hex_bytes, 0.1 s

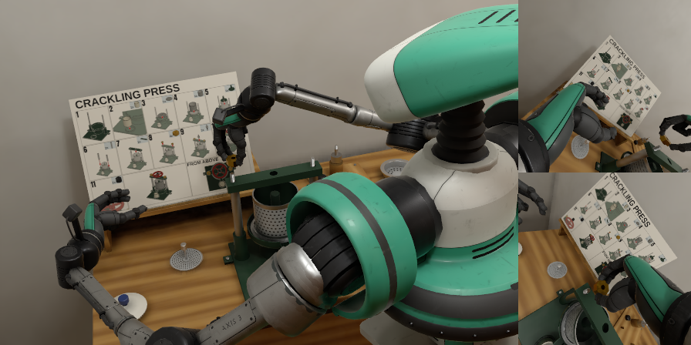R -111 688 1095, 1 100 0, -69 1 73, 25, tips 15 26 124, 24 65 125, 6 67 126, -10 43 56, -22 42 51. L -330 727 997, 73 14 66, 67 0 -74, 53, tips 14 -13 125, 23 -80 126, 6 -81 126, -10 -40 66, -21 -39 60. Base. Camera 977, -4 56 83, 100 7 0

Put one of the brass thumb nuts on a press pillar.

800800800800800800E4F80080080080080080080080080080080080080080080080080080080080080072A800800800800800800800800800800800800800800800800800800
